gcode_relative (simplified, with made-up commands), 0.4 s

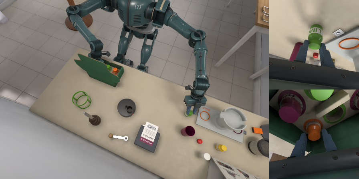R 573 -66 846, 31 -14 -94, 39 92 -1, 38. L 589 637 840, 45 22 -86, -45 89 -1, 28. Base. Camera 914 384 1612, -38 -16 -91, -41 91 1

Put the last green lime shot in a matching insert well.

T1 G91 G1 X-4.3 Y-5.3 Z38.7 A1.2 B0.9 C-1.4 S38.2
T2 G91 G1 X-4.3 Y-21.2 Z35.5 A0.0 B0.0 C0.0 S24.2
